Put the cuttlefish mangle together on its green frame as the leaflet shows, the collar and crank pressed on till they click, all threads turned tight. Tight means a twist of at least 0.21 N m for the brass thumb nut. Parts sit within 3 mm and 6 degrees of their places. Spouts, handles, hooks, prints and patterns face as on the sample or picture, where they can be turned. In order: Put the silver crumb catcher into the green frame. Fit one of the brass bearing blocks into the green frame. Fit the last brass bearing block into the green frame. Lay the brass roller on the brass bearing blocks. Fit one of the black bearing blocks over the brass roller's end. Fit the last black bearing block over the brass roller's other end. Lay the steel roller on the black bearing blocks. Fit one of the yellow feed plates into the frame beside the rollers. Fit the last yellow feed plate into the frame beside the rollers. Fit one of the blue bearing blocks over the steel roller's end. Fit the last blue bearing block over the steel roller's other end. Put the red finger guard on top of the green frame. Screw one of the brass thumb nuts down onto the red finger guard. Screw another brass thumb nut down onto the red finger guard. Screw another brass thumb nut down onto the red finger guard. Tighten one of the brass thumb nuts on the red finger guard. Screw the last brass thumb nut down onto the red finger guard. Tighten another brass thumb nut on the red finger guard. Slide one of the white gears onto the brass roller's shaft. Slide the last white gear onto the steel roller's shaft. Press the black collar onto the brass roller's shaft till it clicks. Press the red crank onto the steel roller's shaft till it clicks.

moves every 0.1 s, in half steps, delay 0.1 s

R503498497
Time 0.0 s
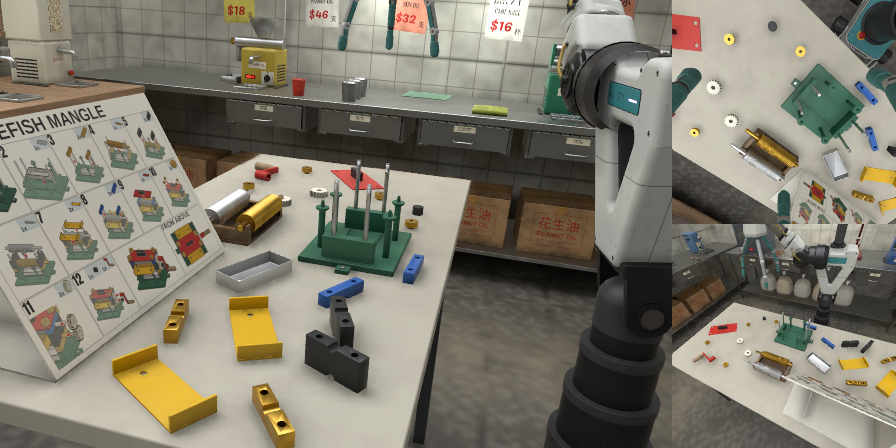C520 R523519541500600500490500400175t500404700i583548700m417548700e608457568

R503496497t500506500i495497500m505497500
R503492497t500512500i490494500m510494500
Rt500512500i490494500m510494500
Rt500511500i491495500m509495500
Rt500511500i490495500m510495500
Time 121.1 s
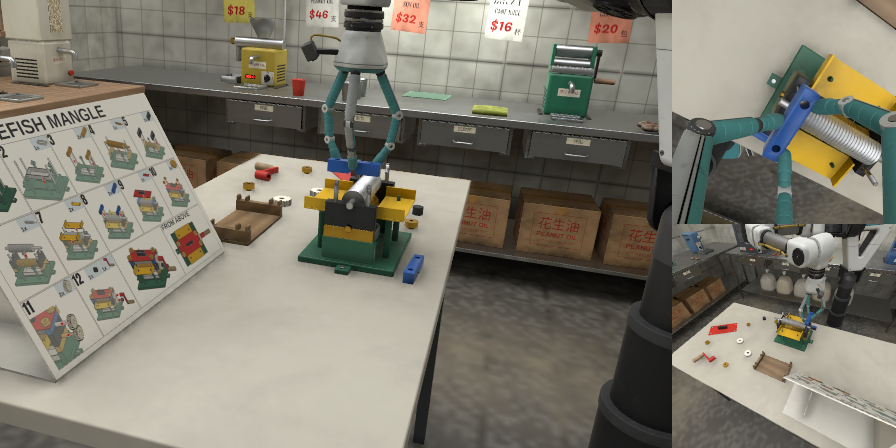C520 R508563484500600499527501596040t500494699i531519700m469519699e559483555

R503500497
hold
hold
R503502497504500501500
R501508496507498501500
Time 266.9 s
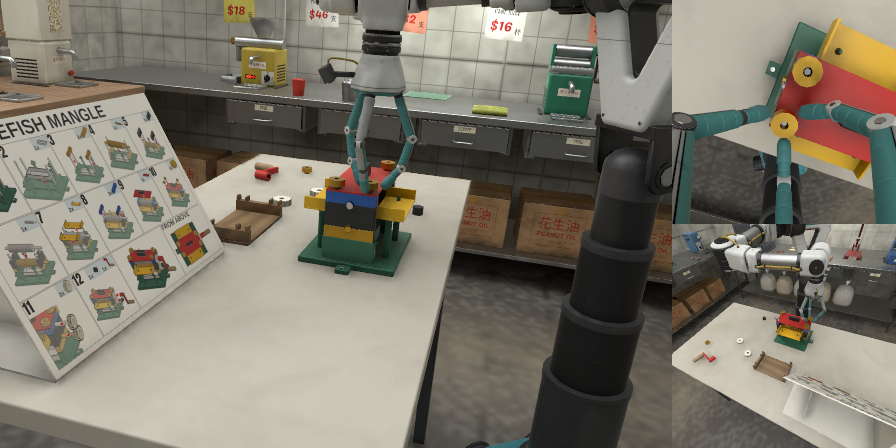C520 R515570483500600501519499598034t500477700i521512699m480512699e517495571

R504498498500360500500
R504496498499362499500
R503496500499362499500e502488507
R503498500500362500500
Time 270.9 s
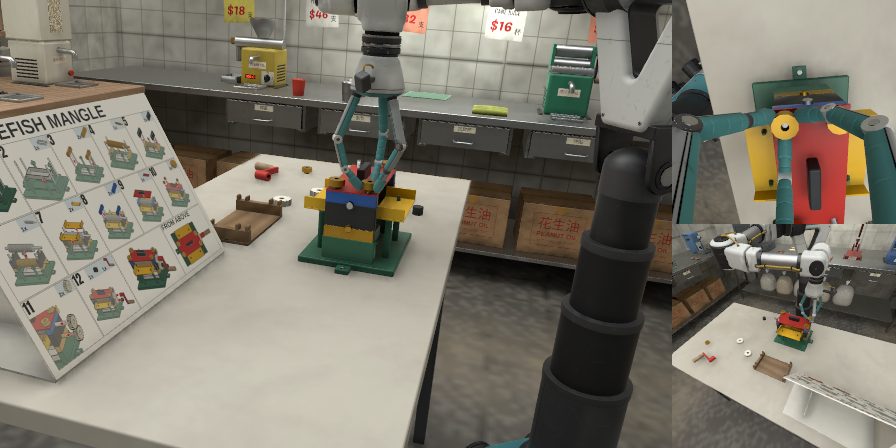C520 R515570483501600500455500589022t500484699i515509699m485510699e517494571

R503496500501644501500e502504504
R503496500500646500500
R503496500500646500500
R503496500500646500500
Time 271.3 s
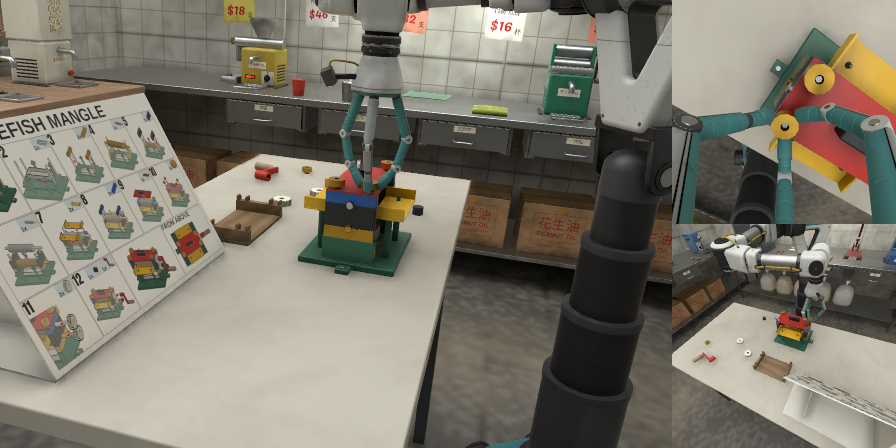C520 R515570483500600500542500591022t500484699i515509699m485510699e517496571

R504498498501644501500
R504498498503644500500e501508501
R504496498500644500500
R504496498500646500500i481491493m517488493
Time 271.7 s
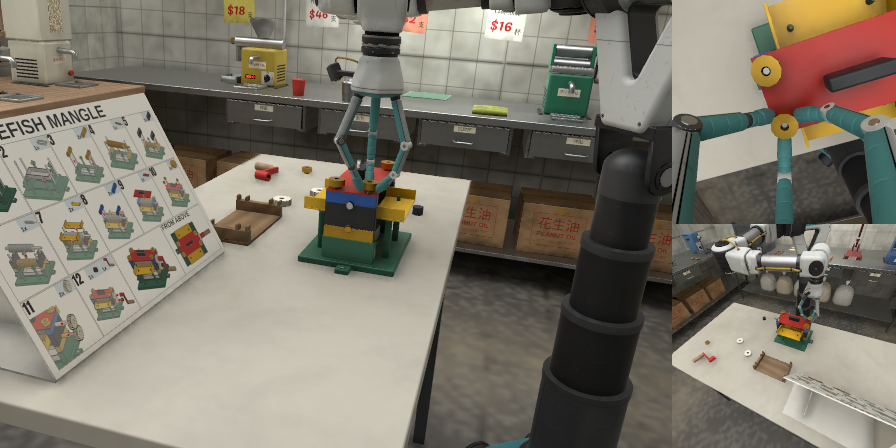C520 R515570483500600500597500525022t500483699i516508699m485509699e518497571

R504496498500646500500
R504498498501646501500i482492494m516488494e502506504
R504498498501644501500t500516495i480491492m518487492
R504496498501644501500t500514496i483492494m516489493
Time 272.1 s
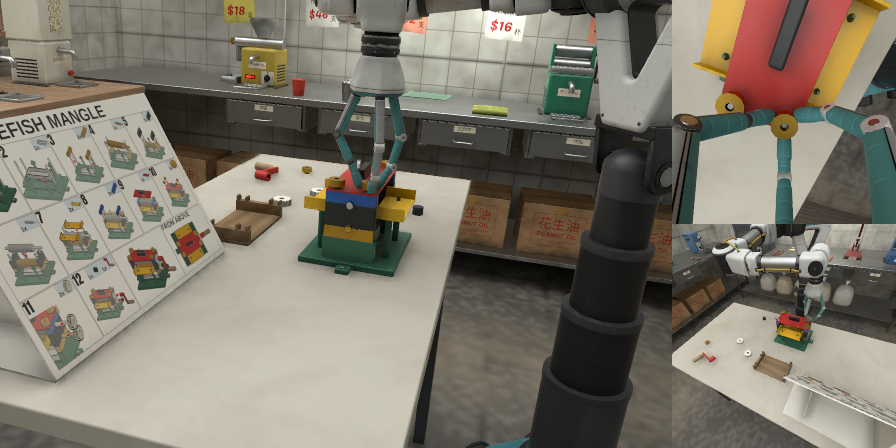C520 R515570483500600500579500439022t500483699i515509699m485509699e518499571

R504496498500636500500
R504496498500596500500
R504498498500548500500
hold
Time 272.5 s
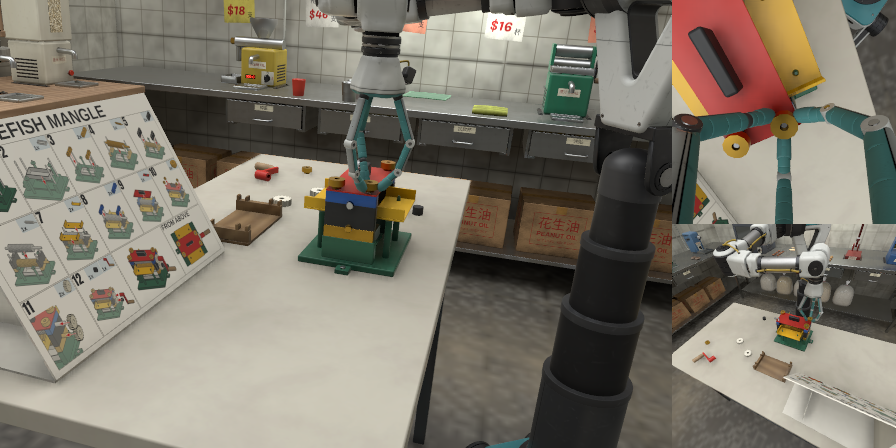C520 R515571483500600500528500404022t500483699i515509699m485509699e518501571

hold
Rt500515495i482491493m518488492
Rt500511496i486493495m514491494
R503496497500494500500t500504499i495498499m505497499
R503496497500486500500t500499500i501500500m499500500
R503496497500468500500t500499500i501501500m499501500
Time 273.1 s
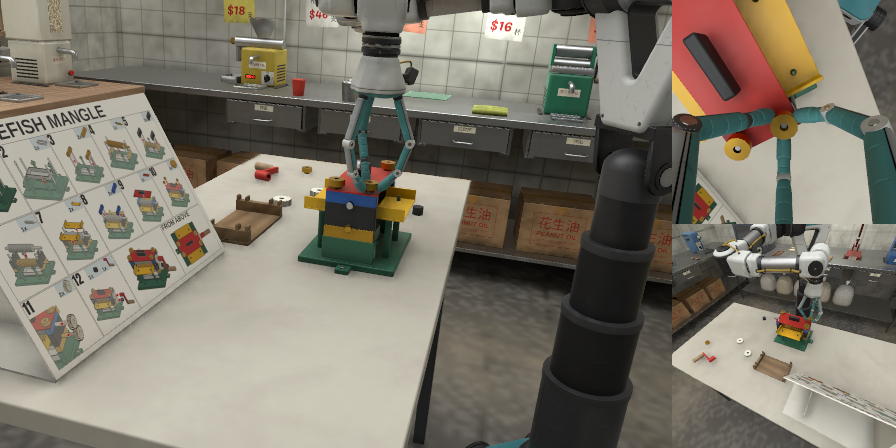C520 R515570483500600500529500404023t500482699i515509699m484509699e518501571

R501498499500446500500t500499500i502501500m499501500
R501498499500414500500t500498500i502501500m499502500
R503498500500386500500t500498500i503501500m498502500
R503498500500370500500i502501500m498501500e500486508
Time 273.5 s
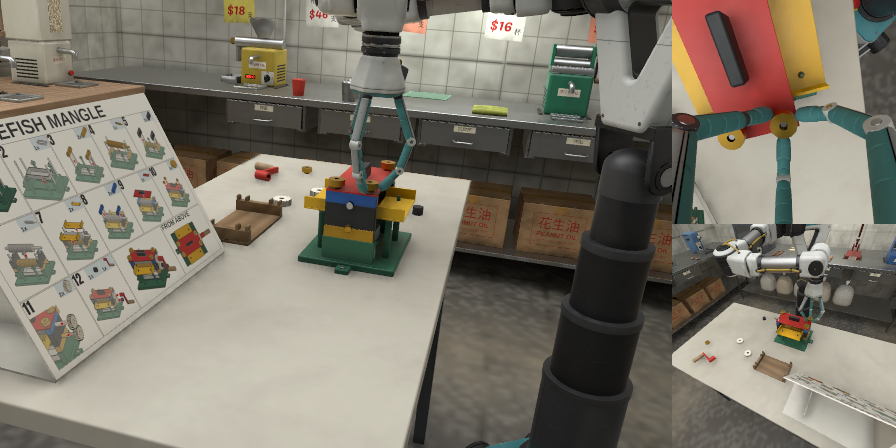C520 R515570483500600500563500422028t500479699i518510699m482510699e518500571

R503498500500364500500t500498500
R503498497500364500500m499500500
R503498497500364500500i501500500
R503498497500364500500
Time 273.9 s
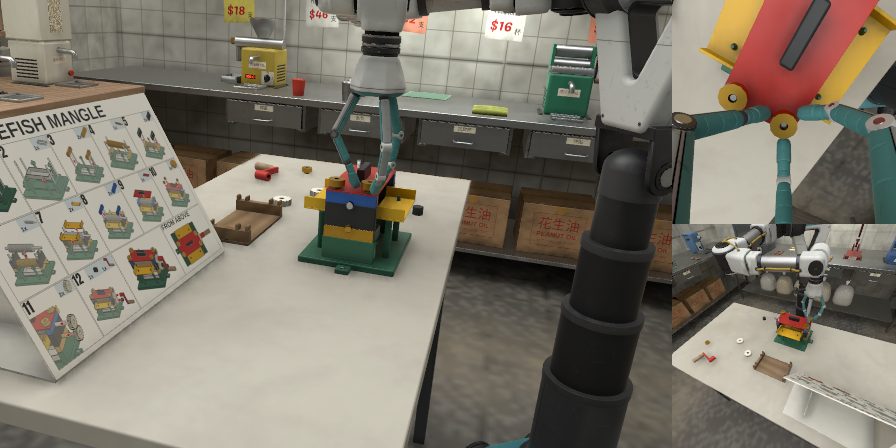C520 R515570483500600500600500494032t500477699i519511699m480511699e517498571

R501498499500364500500e500486506
R503498500500362500500
R504498498500362500500
R504498498499362499500i500501500
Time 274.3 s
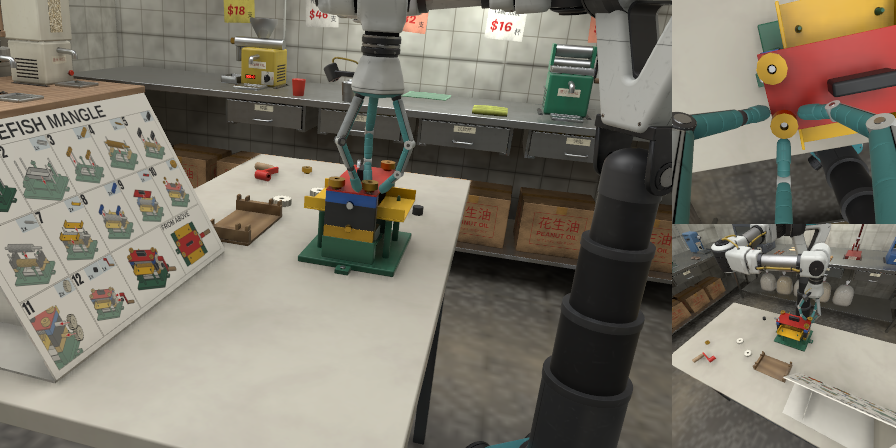C520 R515570483500600501570499571033t500477699i520511699m480511699e517496571

R504498498499364499500
R501498499500364500500
R504498498500364500500
R504496498500362500500e500488506
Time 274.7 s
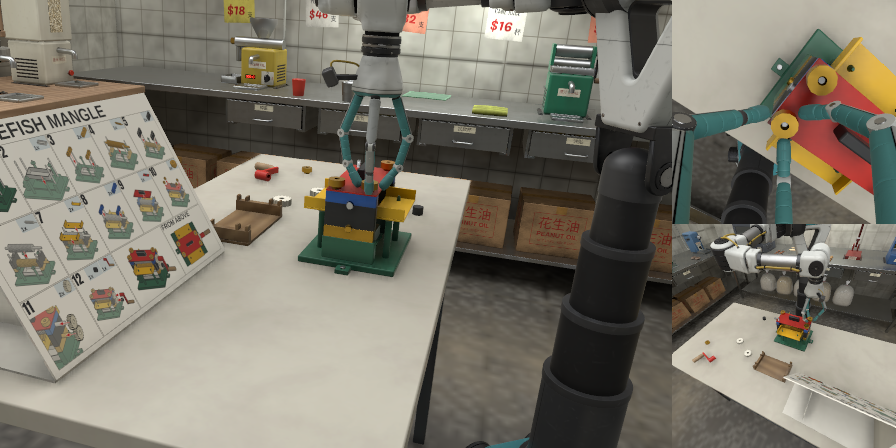C520 R515570483500600500493500600033t500477699i520512699m480511699e517495571

R504496498500362500500
R501496499500364500500
R503498500500364500500
R501498499499364499500
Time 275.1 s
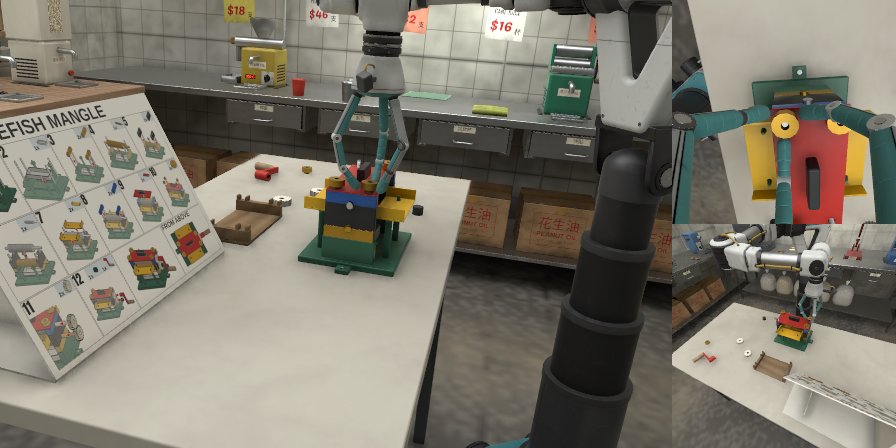C520 R515570483500600501420500561033t500477699i520512699m480511699e517493571

R503498500499362499500
R503498500500362500500e502492507
R504498498500362500500
R503498497500364500500
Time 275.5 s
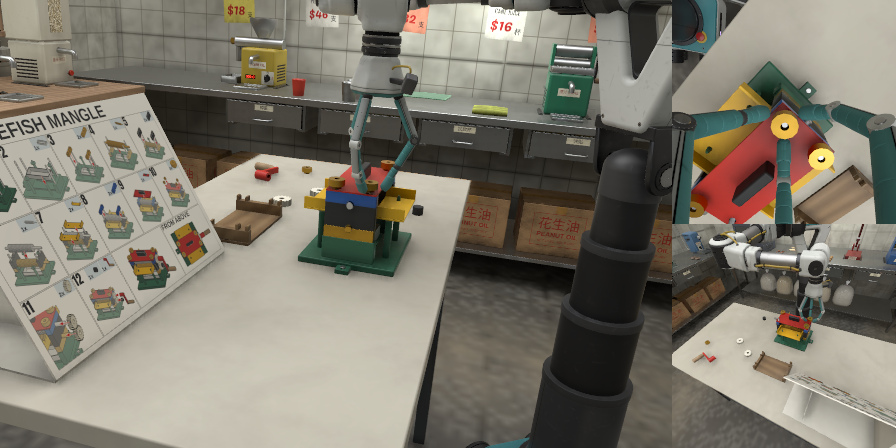C520 R515570483500600500402500480033t500477699i520512699m480511699e517492571

R504498498500372500500
R503498500500410500500
hold
R503498497500486500500
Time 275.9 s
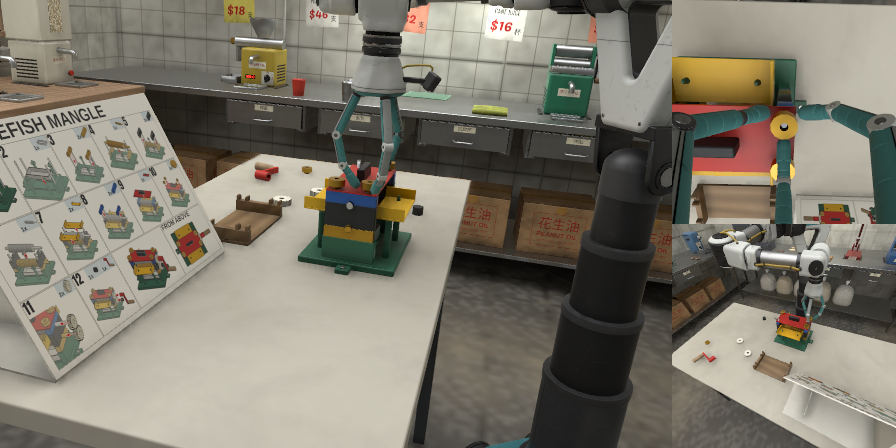C520 R515570483500600500437500422033t500477699i520512699m480511699e517492571

hold
hold
R503498500500504500500t500503500i498499500m502499500
R503498500500506500500t500505500i496498500m504498500
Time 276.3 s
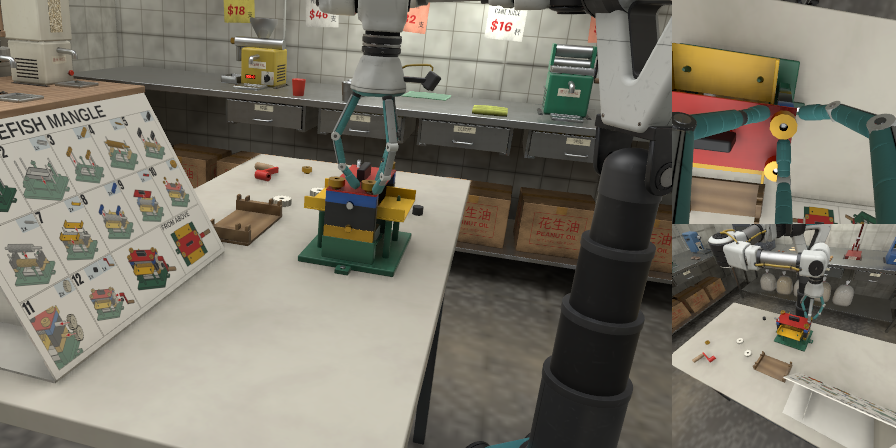C520 R515570483500600500439500421033t500477699i520512699m480511699e517492571

R503498500500512500500t500505500i497498500m504498500
R503498497501518501500t500505500i497497500m504498500
R503498497501534501500t500501500i497497500m500501500e500496503
R503498497500554500500t500506498i493496498m507495498
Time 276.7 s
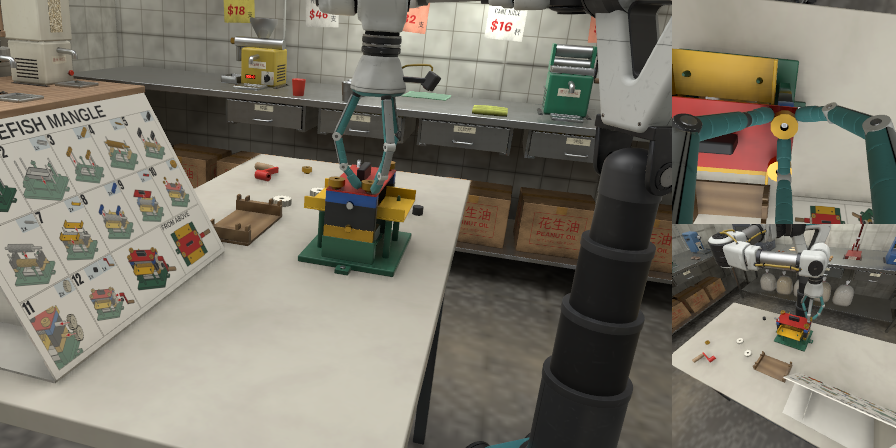C520 R515570483500600500433500426025t500482700i517509699m483510700e517492571

R504498498500588500500t500511496i487494495m514491495
R503498500500616500500t500515494i483492493m518487492
R503498497500634500500t500514495
R503498497500640500500i483492494e503506506
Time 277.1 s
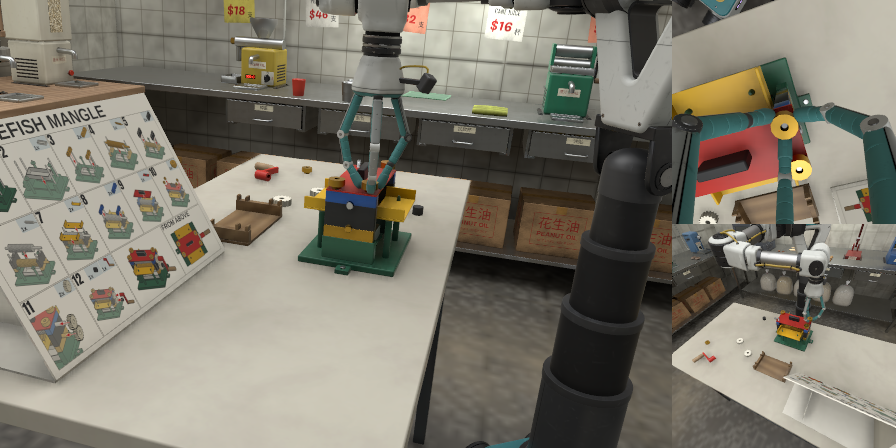C520 R515571483500600500404500473022t500484699i515508699m485510699e517493571

R503496497501640501500t500513496
R503496497501640501500i483493494m516487493
R504498498501642501500
R503498500500642500500e503506508
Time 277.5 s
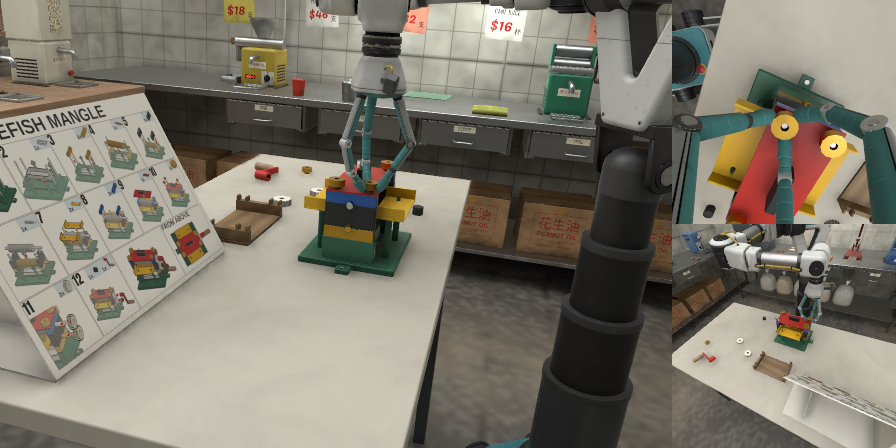C520 R515571483500600501417500556022t500484699i515509699m484510699e517494570

R503496500500642500500
R504496498500642500500t500515495i480491492m519485492
R504498498501642501500t500517494i477489491m521484490
R504498498501642501500t500519493i475488489m524482489
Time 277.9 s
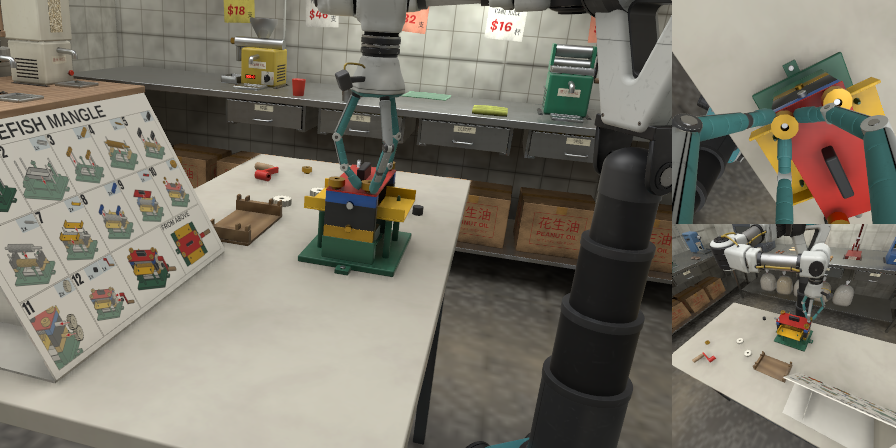C520 R515571483501600500491500600022t500484698i515509699m485510699e517495571

R504496498501642501500
R504496498500642500500e503506506
R504496498500642500500
R504496498500642500500
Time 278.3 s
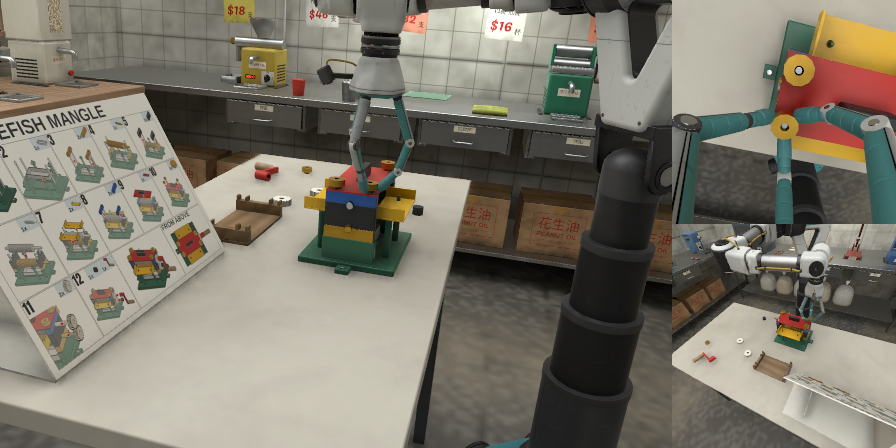C520 R515571483500600500571499571021t500484698i515509699m485509699e517497571

R504496498501640501500
R504496498501640501500
R506496497501642501500e503510506
R504496498500642500500
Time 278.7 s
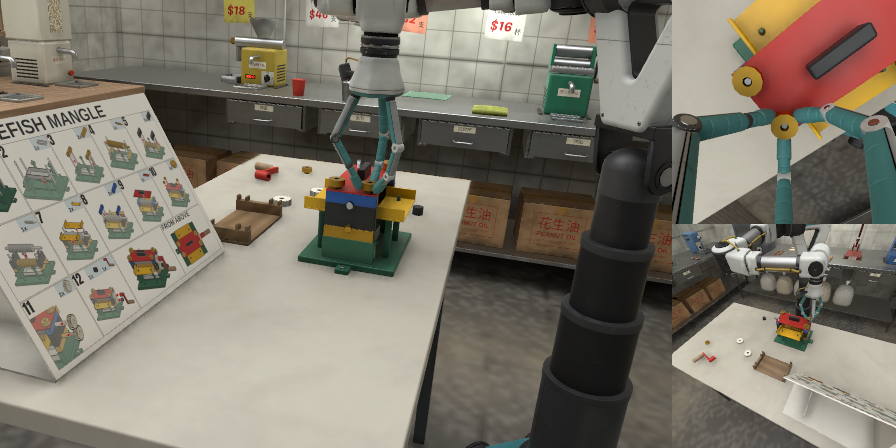C520 R515571483500600500600500491021t500484698i515509699m485509699e518499571

R504496498500642500500
R503496497500642500500e503508506
R503496497501642501500t500516495i479491492m520485491
R503496497501634501500t500512496i483493494m516487493
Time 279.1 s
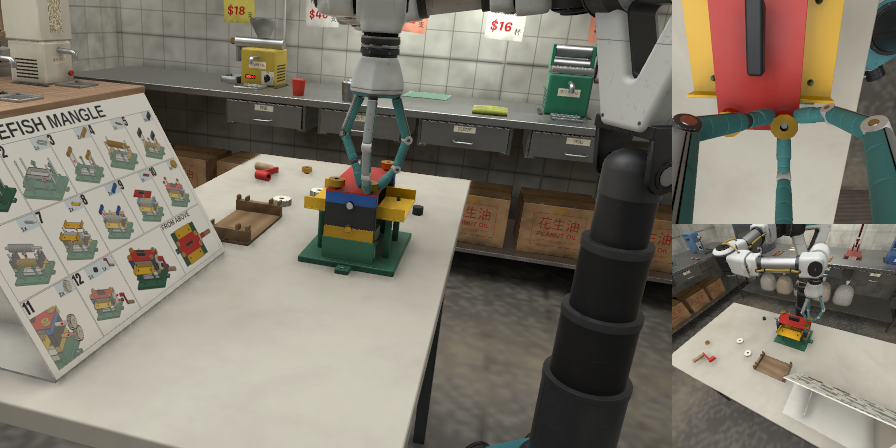C520 R515571483501600500557500418021t500484698i515509698m485509699e518500571

R503498497501592501500t500514496i480492493m519486492
R503498497500546500500t500517494i478490491m521485490
Rt500513496i483493494m517488493
Ri484493494
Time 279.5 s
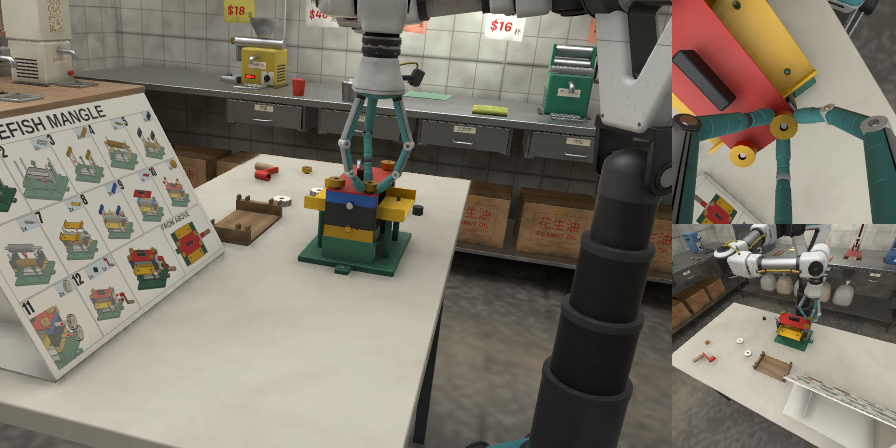C520 R515571483500600500509500400021t500483699i514509698m484508699e518502571

Rt500515495i481492493m519487492
Rt500510497i488495496m513491495
R501496499500494500500t500503499i496498499m504497499
R501496499500486500500t500499500i501500500m499500500
R501498499500468500500t500499500i501501500m499501500
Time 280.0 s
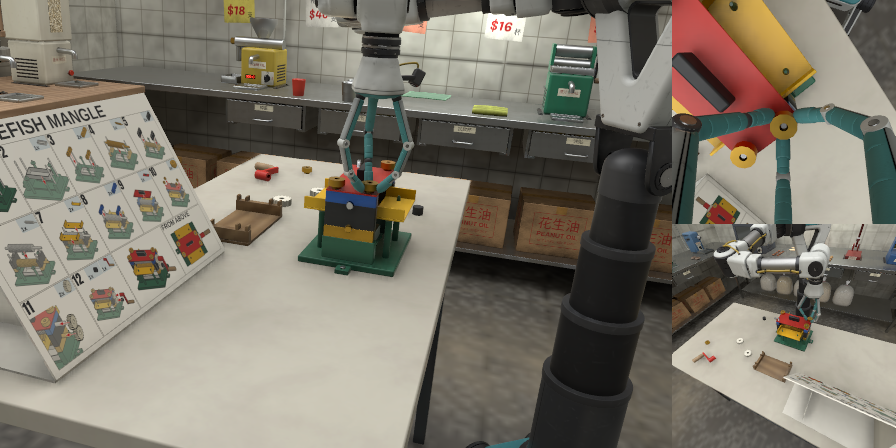C520 R515571483501600500510500401023t500482699i515509699m483508699e518502571

R501498499500446500500t500499500i501501500m499501500
R503498500500414500500t500498500i501501500m498501500
R504498498500386500500t500498500i502501500m498501500e500488506
R504500498500368500500
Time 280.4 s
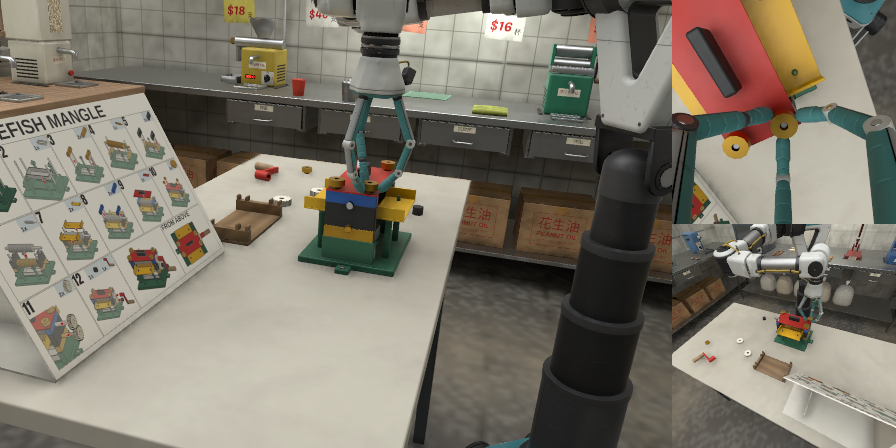C520 R515571483501600500547500412028t500480699i517511699m481509699e518501571

R503500497500362500500t500499500i502500500m499501500
R503500497500362500500t500499500
R503498497499362501500t500498500m500501500
R504498498499362501500i501501500m500501500e500484508
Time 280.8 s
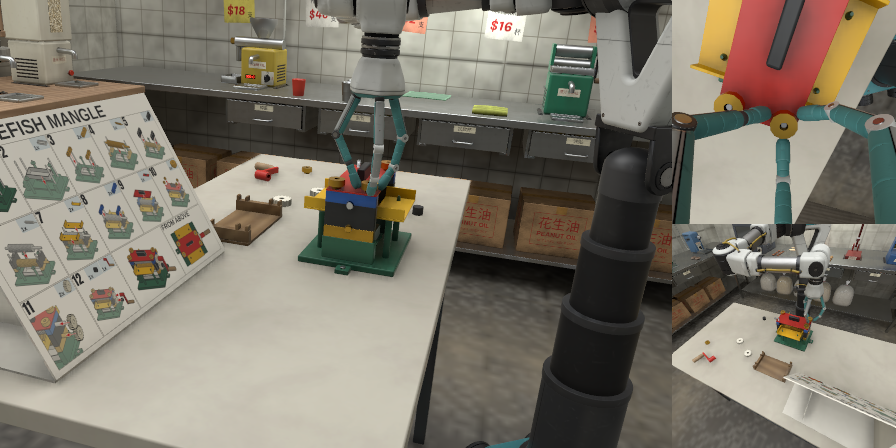C520 R515571483500600501597500477032t500478699i519511699m480510699e518499571

R503498500500360500500
R503498500500360500500
R503498497500360500500
R503498497500362500500
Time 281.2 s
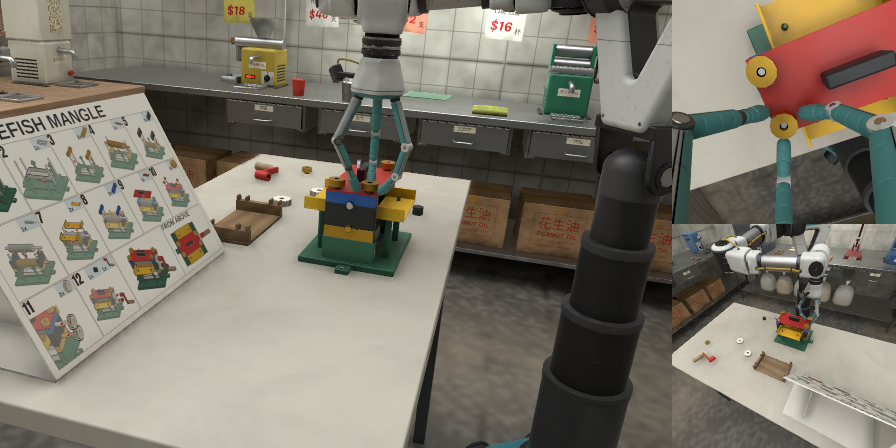C520 R515571483500600500581500559033t500477699i520512699m480511699e517496571

R504498498500362500500
R504498498500362500500
R503498500500360500500e502490507
R503498500500360500500
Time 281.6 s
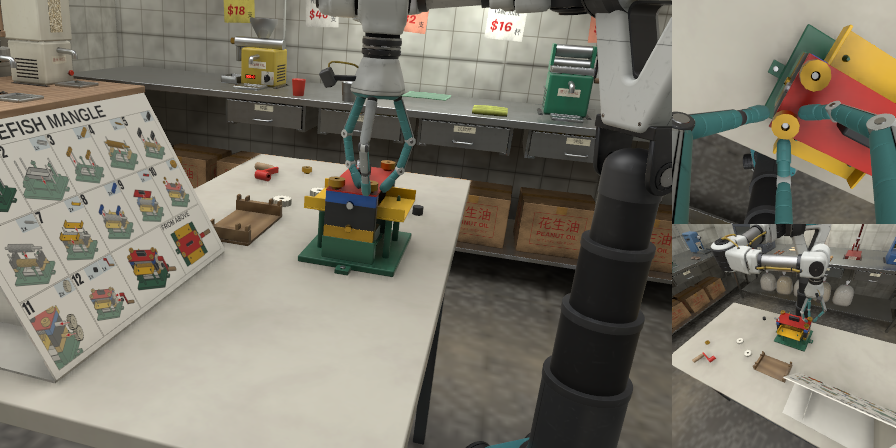C520 R515571483500600500508500600033t500477699i520512699m480511699e517495571

R503498500500362500500
R503498497500362500500
R503498497500362500500
R504498498500360500500e500488506
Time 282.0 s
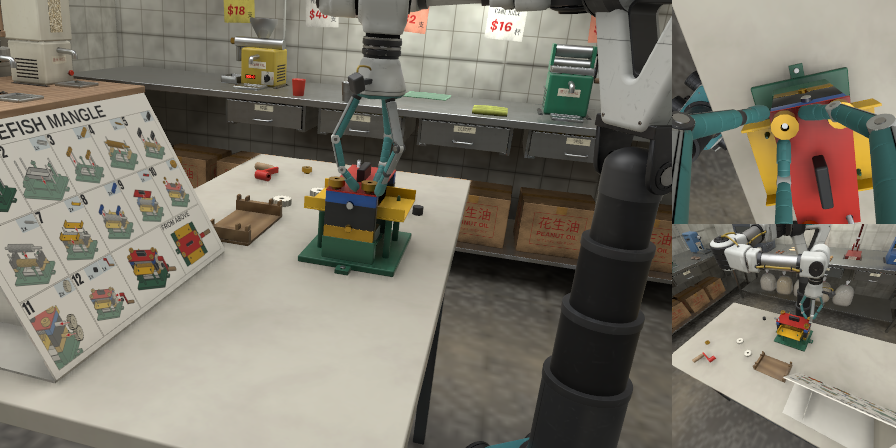C520 R515571483500600500430500571033t500477699i520512699m480511699e517494571

R503498500500360500500
R503496500500362500500
R503496500501362499500
R504498498501362499500
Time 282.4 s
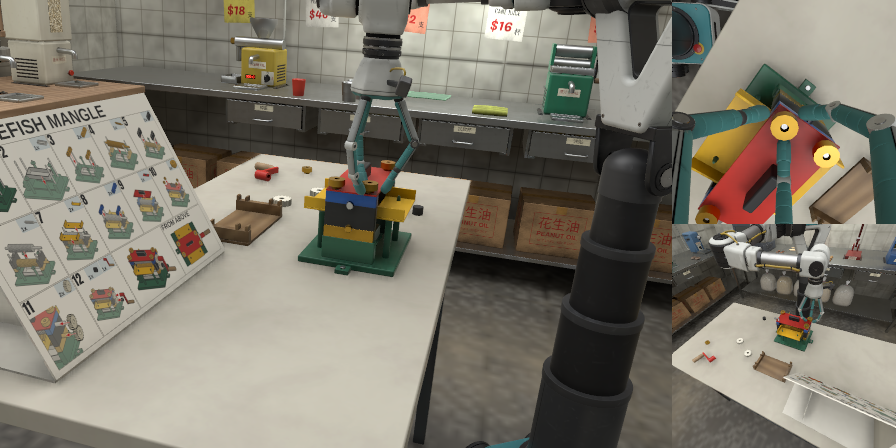C520 R515571483500600500400500493033t500477699i520512699m480511699e517492571

R503498497500360500500
R501498499500360500500
R503498500500370500500e502490507
R503498500500410500500
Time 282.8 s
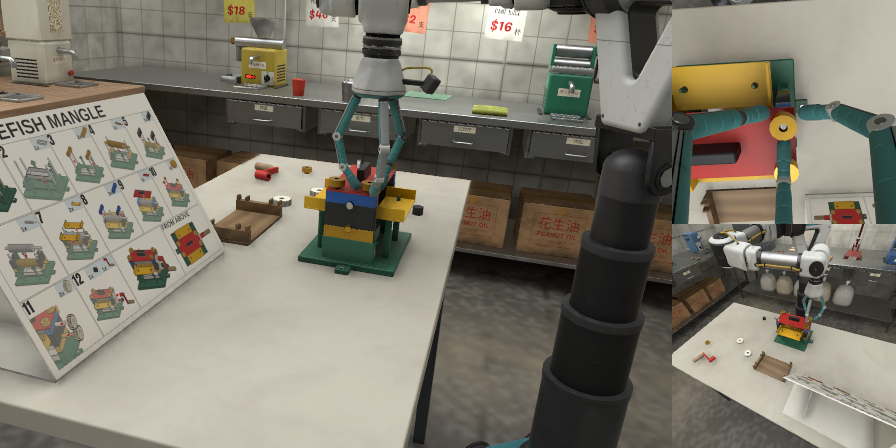C520 R515571483500600500440500420033t500477699i520512699m480511699e517491571

R501498499500454500500
hold
hold
hold
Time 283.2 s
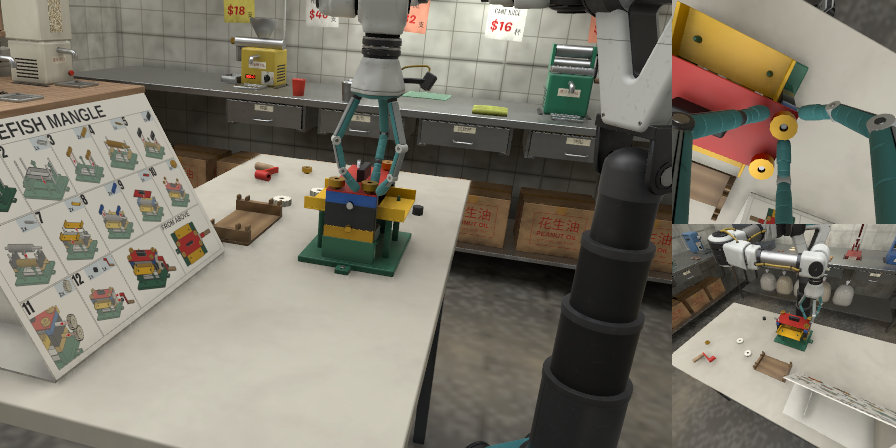C520 R515571483500600500467500406033t500477699i520512699m480511699e517491571

R504496498500504500500t500502500i498499500m502499500
R504498498500508500500t500504500i496498500m504498500
R504498498500512500500m504498500
R503498500500516500500t500504500i497498500m504498500
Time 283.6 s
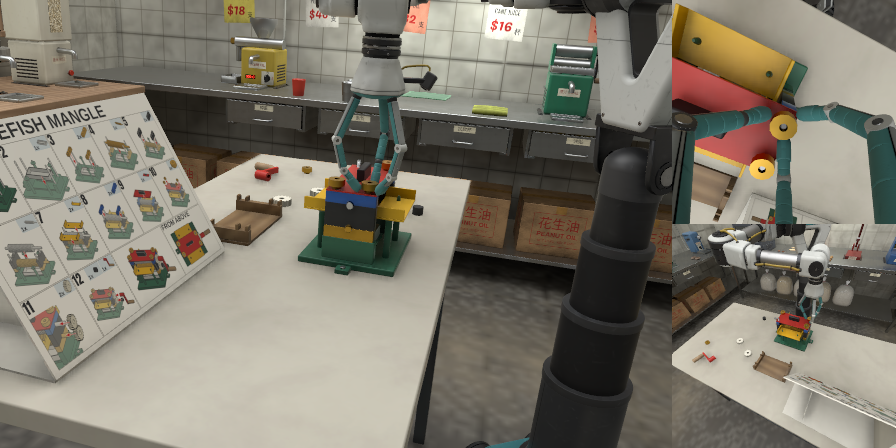C520 R515571483500600500463500407027t500480699i517510699m483510700e517491571

R503498500500532500500t500504500i497498500m500500499
R504498498500554500500t500499500i500499500m501499499
R504498498501586501500t500505498i492495497m509494497
R503498497501614501500t500511496i485492494m516489494
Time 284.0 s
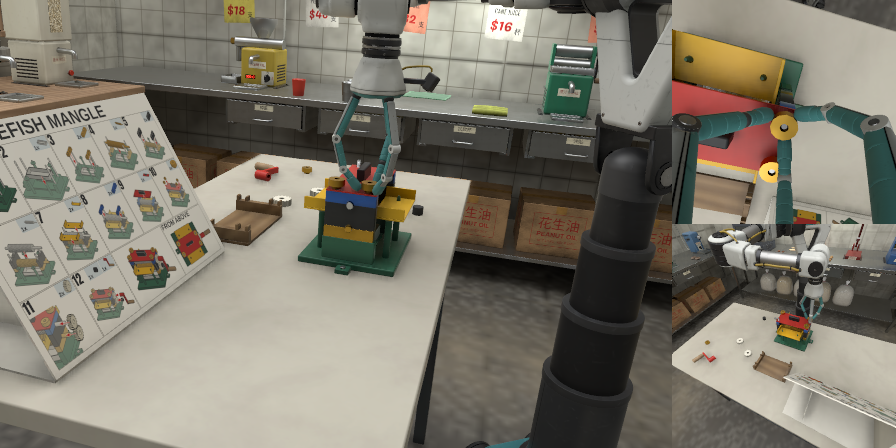C520 R515571483500600500436500423025t500481699i516508699m484511699e517491571

R503498497500630500500i484493494m516489494
R503498497500634500500t500513496i482492493m518488493e502502507
R503498500500636500500i483492494
R504498498500636500500
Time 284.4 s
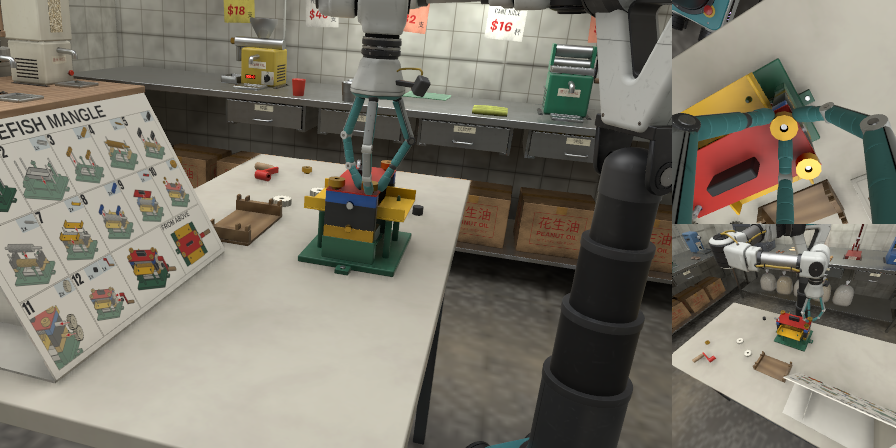C520 R515571483500600500400500493022t500483698i515507699m485511699e517492571

R504498498500638500500i482493494m517487493
R504498498500636500500
R503498497501636501500i480492493m518485492
R503498497501636501500t500514495i477491491m520483491
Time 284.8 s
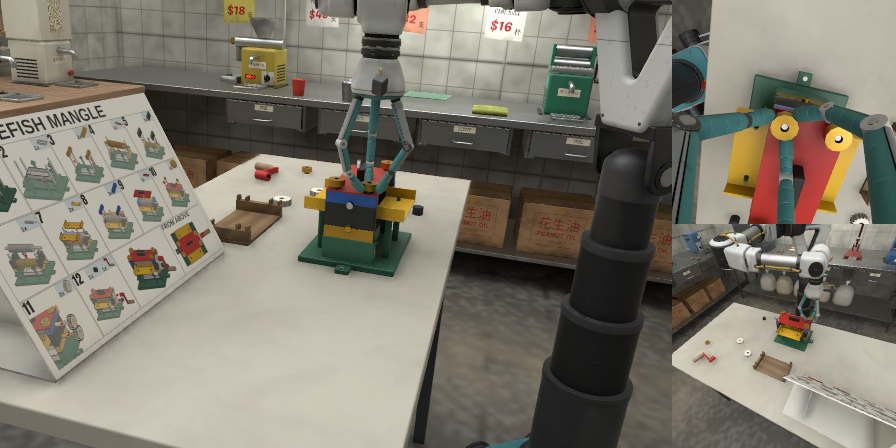C520 R515571483500600500429500570022t500483698i516507699m485511699e517494571

R504498498501638501500t500516494i475489490m523482489e502504504
R503498500500638500500t500517494i474488490m525481489
R504496498500636500500m525483489
R504498498500636500500
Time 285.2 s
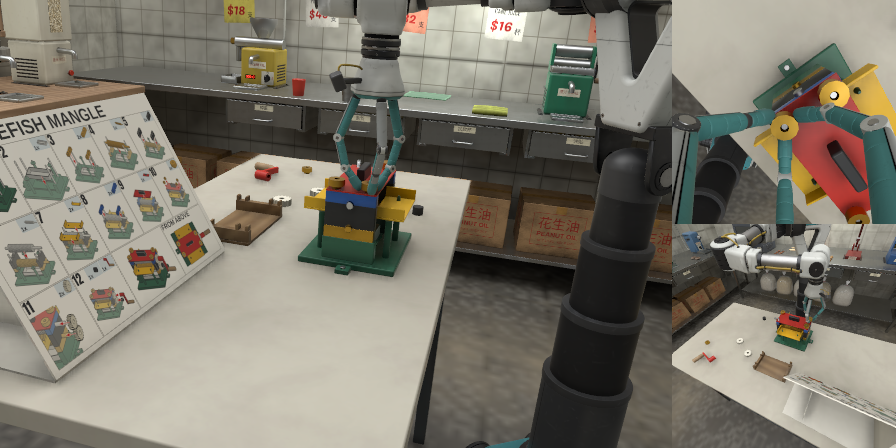C520 R515571483501600500506500600021t500483698i515508699m485510699e517495571

R504498498501636501500
R504498498501636501500
R504498498501636501500e503508506
R504498498500634500500
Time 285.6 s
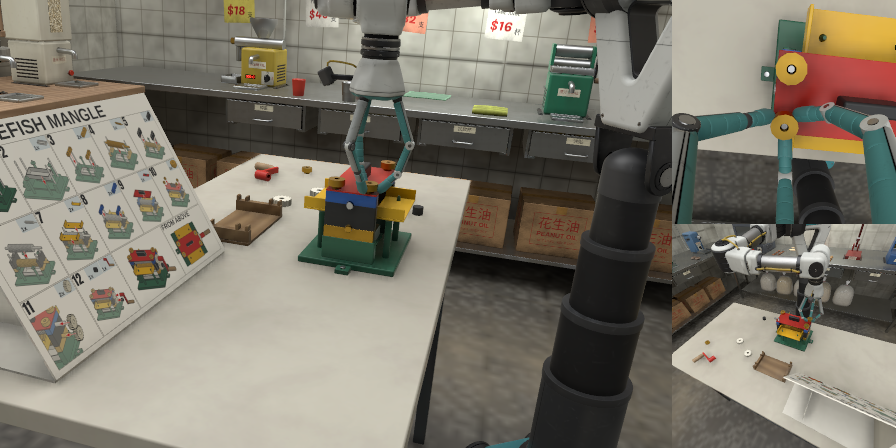C520 R515571483500600501578499562021t500483698i515508699m486510699e517497571

R504498498499624501500
R504498498500608500500
R503498497501586501500
R503496497500566500500
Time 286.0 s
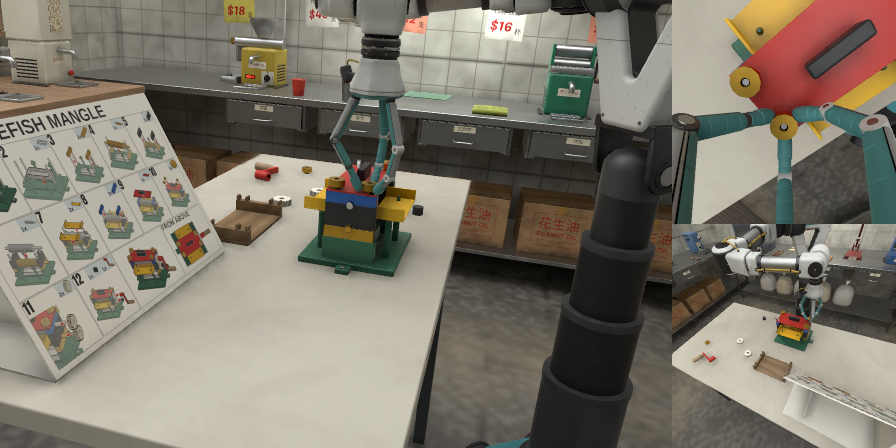C520 R515571483500600500600500498021t500483698i515507699m486509699e518499571

R503496497500540500500
R503498497500520500500
hold
Ri473490489m523483489
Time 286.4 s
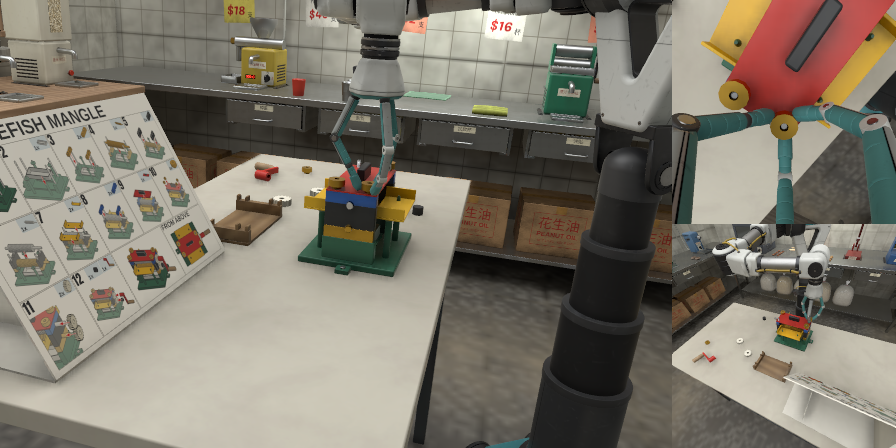C520 R515571483501600500598500480021t500483698i516507699m486510699e518499571

hold
Rt500522493i468487486m528480486
Rt500534485i454478474m543472474
R504496498500504500500t500536484i451477472m545470472
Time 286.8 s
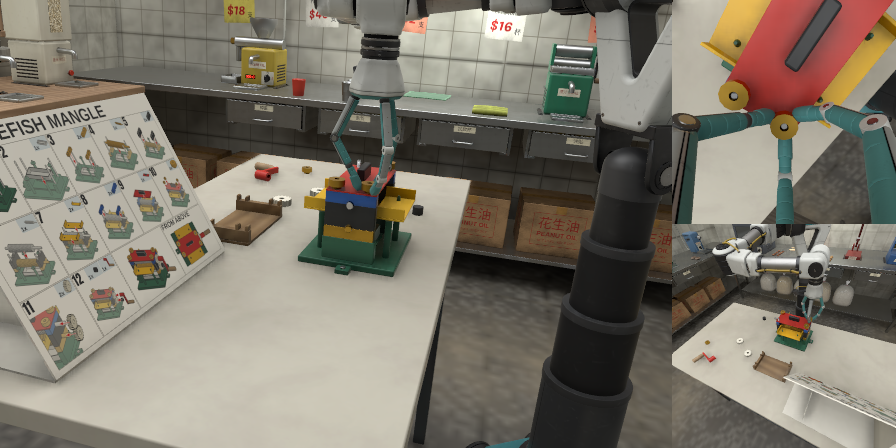C520 R515571483501600500598500480021t500483698i515507699m486510698e518499571

R504496498500508500500
R504496498500510500500i451477471m545469471
R504496498500514500500e500492506
R504496498501518501500
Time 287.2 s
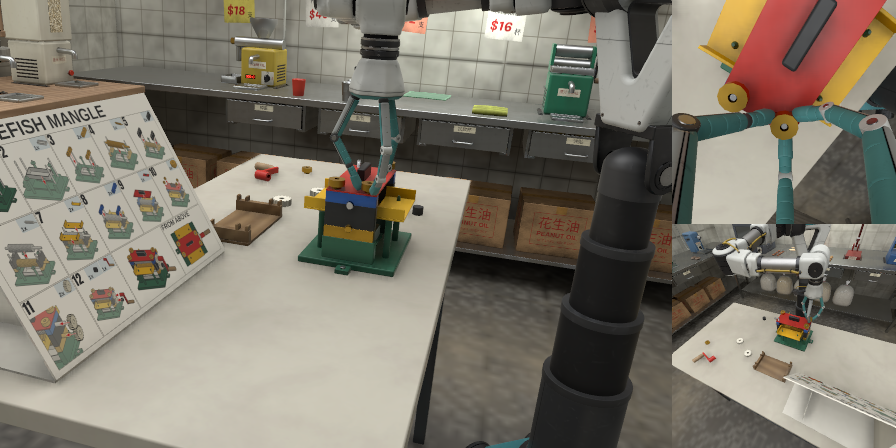C520 R515571483501600500597499474020t500484698i515507698m486510698e518499571

R504496498500522503500
R503496497499522501500
R503496497500520500500
R503496497500518500500i450478471
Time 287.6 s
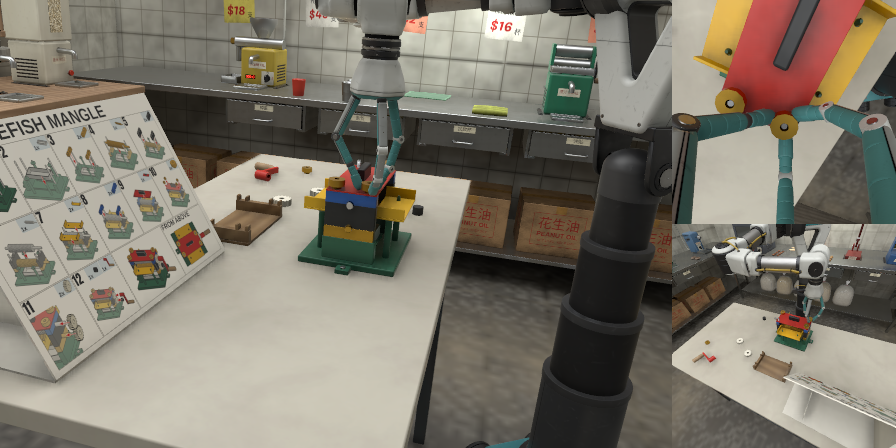C520 R515571483500600500593500462020t500484698i515506698m487510698e518499571

R503496497500518500500
R504496498500518500500
R504496498500516500500i449479471m543468471
R504496498501516501500
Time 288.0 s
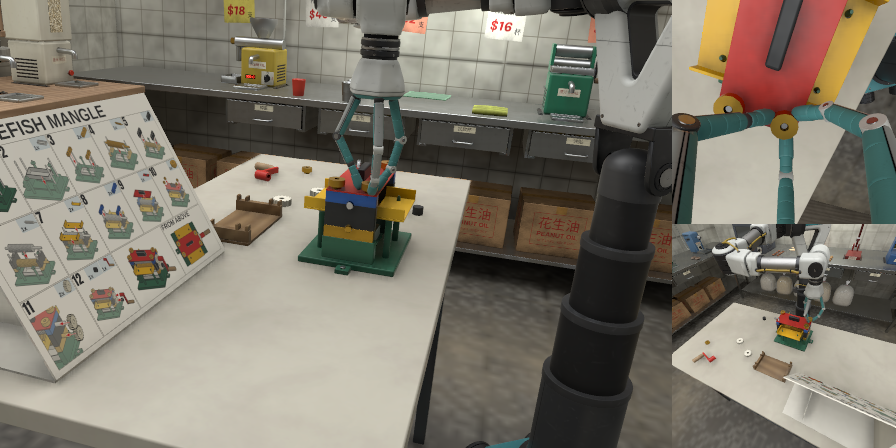C520 R515571483501600500588500453020t500484698i516506698m487510698e518499571

R504496498501516501500
R504496498500516500500
R503496497500514500500t501536484i449481472m543466471
R501496496500514500500
